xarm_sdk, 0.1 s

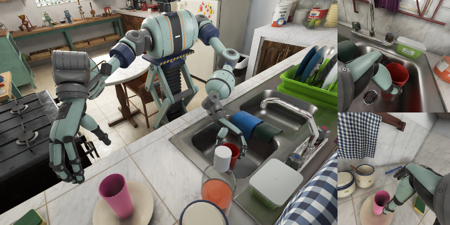R 605 -629 1163, 27 11 -96, 63 -77 9, 96, tips 15 -9 124, 21 102 125, 4 103 125, -13 102 122. L 680 -213 919, 40 -61 -68, -83 -55 1, 61, tips 15 -9 124, 20 -85 126, 4 -85 126, -13 -80 122. Camera 926 -619 1469, -67 43 -61, 59 80 -9
right.set_servo_cartesian([604.7, -629.2, 1162.6, 174.5, -16.0, 41.0])
right.set_gripper_position(850)
right.move_thumb(14.9, -8.8, 123.8)
right.move_index(21.2, 102.1, 125.5)
right.move_middle(4.2, 102.5, 125.1)
right.move_ring(-12.8, 102.3, 121.9)
left.set_servo_cartesian([679.8, -212.8, 918.6, 179.6, -46.8, -56.2])
left.set_gripper_position(538)
left.move_thumb(15.3, -9.1, 124.5)
left.move_index(20.4, -84.9, 125.6)
left.move_middle(3.9, -84.8, 125.6)
left.move_ring(-12.6, -79.8, 121.7)

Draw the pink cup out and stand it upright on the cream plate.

right.set_servo_cartesian([604.5, -629.1, 1162.7, 174.5, -16.0, 41.0])
right.set_gripper_position(849)
right.move_thumb(15.0, -8.3, 123.7)
right.move_index(21.1, 102.1, 125.6)
right.move_middle(4.4, 102.8, 124.8)
right.move_ring(-12.8, 101.9, 121.8)
left.set_servo_cartesian([680.9, -212.5, 909.3, 179.6, -46.9, -56.2])
left.set_gripper_position(404)
left.move_thumb(14.3, -24.1, 122.5)
left.move_index(20.2, -75.9, 125.4)
left.move_middle(4.1, -79.7, 125.1)
left.move_ring(-12.4, -78.2, 121.6)
